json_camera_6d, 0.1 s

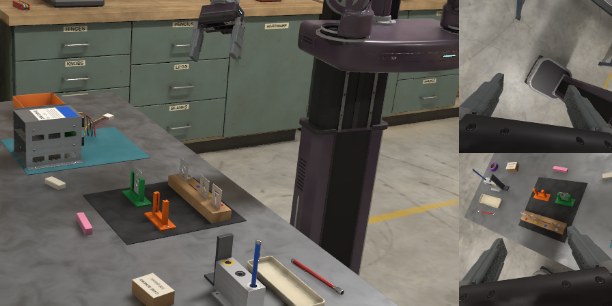R -37 -232 1743, -18 92 -34, -88 0 47, 94. L 611 -104 1620, -38 89 27, -68 -46 57, 94. Camera 1592, 8 -93 -37
{"right": {"position": [-0.037, -0.232, 1.743], "rotation": [-0.435, -0.387, -0.813, -0.882, 0.003, 0.471], "gripper": 0.094}, "left": {"position": [0.611, -0.104, 1.620], "rotation": [-0.625, -0.032, -0.780, -0.683, -0.460, 0.567], "gripper": 0.094}}

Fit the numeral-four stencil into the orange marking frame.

{"right": {"position": [-0.036, -0.232, 1.743], "rotation": [-0.435, -0.387, -0.813, -0.882, 0.003, 0.471], "gripper": 0.082}, "left": {"position": [0.611, -0.104, 1.620], "rotation": [-0.625, -0.032, -0.780, -0.683, -0.460, 0.567], "gripper": 0.094}}
